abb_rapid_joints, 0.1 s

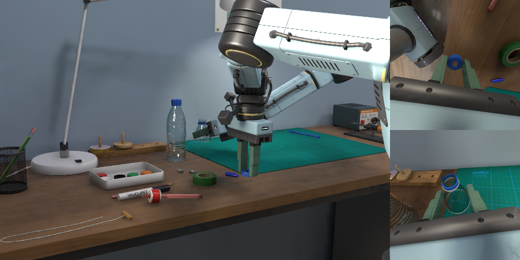R joints 76 70 -108 90 -5 -44 -67, 568 -551 61, 83 -41 -38, -45 -89 -1, 47. L joints 100 -15 -112 78 -75 68 -47, 361 -147 68, 0 0 -100, 71 -70 0, 31. Torso joints 191. Camera 209 965 382, 24 -95 -20, -97 -25 1
T_ROB_R: MoveAbsJ [75.7,70.0,-108.0,89.5,-4.9,-43.7,-66.7], vmax, fine, tool0;
T_ROB_R: g_MoveTo 47.4;
T_ROB_L: MoveAbsJ [99.6,-14.6,-112.4,78.1,-74.8,68.1,-46.8], vmax, fine, tool0;
T_ROB_L: g_MoveTo 30.8;
Set_torso [191.4];

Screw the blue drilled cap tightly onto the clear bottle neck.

T_ROB_R: MoveAbsJ [74.7,74.2,-107.5,100.3,-10.5,-43.8,-67.3], vmax, fine, tool0;
T_ROB_R: g_MoveTo 43.0;
T_ROB_L: MoveAbsJ [102.3,-13.9,-111.8,79.7,-72.0,68.5,-29.1], vmax, fine, tool0;
T_ROB_L: g_MoveTo 25.9;
